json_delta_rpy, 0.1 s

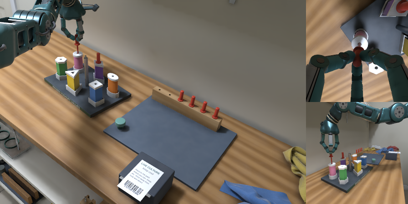R 650 367 185, 11 1 -99, -94 -32 -11, 8, tips 0 -12 152, 12 7 152, -10 6 152. Base. Camera -79 -485 711, 68 41 -61, 58 -81 10

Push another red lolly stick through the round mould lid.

{"arm": {"position": {"x": 0.1, "y": 0.2, "z": -9.1}, "grip": 0.00}}
